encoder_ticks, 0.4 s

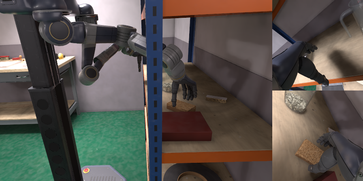R joints -35 81 101 85 -45 -86 -104, 547 -176 48, -1 0 -100, 68 73 0, 78, tips 15 0 124, 21 93 126, 4 93 125, -12 94 122, -28 95 107. L joints -78 34 114 132 2 -67 -40, 425 292 88, 33 9 -94, -91 -24 -34, 96, tips 15 12 123, 21 -106 124, 4 -106 125, -13 -107 122, -28 -104 102. Torso joints 686. Camera 384 -884 376, -3 93 -36, 100 2 -5
1653,2967,3197,3015,1534,1069,866,78,15,0,124,21,93,126,4,93,125,-12,94,122,-28,95,107,1158,2435,3345,3549,2068,1284,1597,96,15,12,123,21,-106,124,4,-106,125,-13,-107,122,-28,-104,102,686

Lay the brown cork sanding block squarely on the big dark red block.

1660,2928,3220,2988,1572,1098,853,72,15,4,124,21,90,126,4,91,125,-12,91,122,-27,93,108,1158,2434,3344,3549,2067,1283,1598,96,15,12,123,21,-106,124,4,-106,125,-13,-107,122,-28,-104,102,686
